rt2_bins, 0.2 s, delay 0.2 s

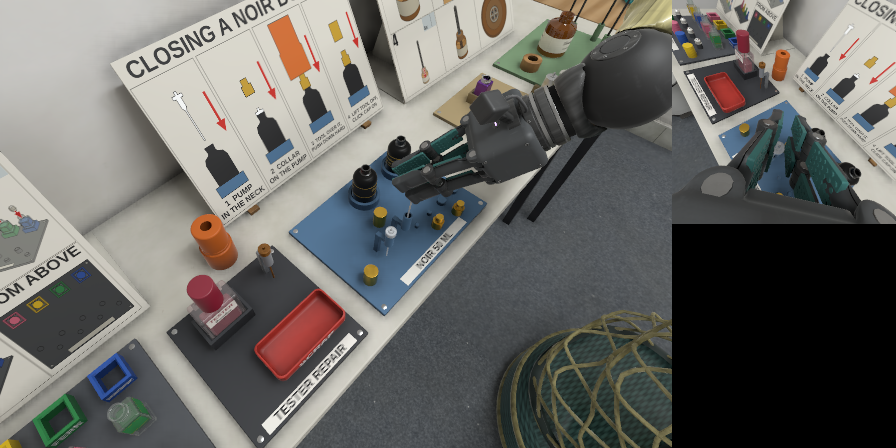R 484 505 154, 38 66 -65, 87 -50 0, 14. Base. Camera 241 729 524, 51 -23 -83, -44 -90 -2

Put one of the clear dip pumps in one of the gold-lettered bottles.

0 142 129 135 128 128 125 233 128 128 128
